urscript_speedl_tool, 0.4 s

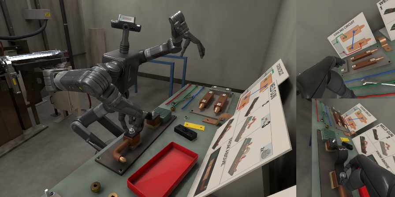R -58 358 533, 0 100 0, 97 0 26, 11, tips 15 29 125, 16 65 125, 6 45 63, -10 43 56, -22 42 51. L 258 170 1019, 0 100 0, -96 0 28, 96, tips 15 12 123, 21 -106 124, 4 -106 125, -13 -107 122, -28 -104 102. Base. Camera 437, 0 40 92, 100 -1 0

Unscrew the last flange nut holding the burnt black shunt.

speedl(in_tool([0.001, -0.002, -0.001, 0.01, 0.00, 1.73]), a=5) # right
rq_move(223) # right
set_thumb([0.000, 0.000, 0.000]) # right
set_index([0.000, 0.000, 0.000]) # right
set_middle([0.000, -0.003, 0.015]) # right
set_ring([0.001, -0.003, 0.009]) # right
set_little([-0.001, -0.003, 0.011]) # right
speedl(in_tool([-0.001, 0.002, -0.001, 0.00, 0.00, 0.00]), a=5) # left
rq_move(0) # left
set_thumb([0.000, 0.000, 0.000]) # left
set_index([0.000, 0.000, 0.000]) # left
set_middle([0.000, 0.000, 0.000]) # left
set_ring([0.000, 0.000, 0.000]) # left
set_little([0.000, 0.000, 0.000]) # left
set_base([0.000, 0.000, 0.000])
